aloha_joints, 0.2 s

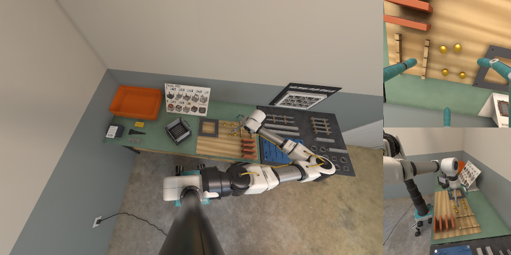R joints 70 90 -90 129 69 -65 -19, 439 -440 974, 22 2 -98, 45 88 12, 136, tips 0 -75 200, 65 37 200, -64 37 200. Torso joints 473. Base. Camera 34 -15 1974, 39 -2 -92, -7 -100 -1
[1.230, 1.576, -1.573, 2.252, 1.199, -1.130, -0.327, 0.78, 0.000, -0.075, 0.200, 0.065, 0.037, 0.200, -0.064, 0.037, 0.200, 0.473, 0.000, 0.000, 0.000]

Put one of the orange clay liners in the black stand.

[1.175, 1.717, -1.605, 2.227, 1.164, -1.007, -0.330, 0.78, 0.000, -0.075, 0.200, 0.065, 0.037, 0.200, -0.064, 0.037, 0.200, 0.473, 0.000, 0.000, 0.000]
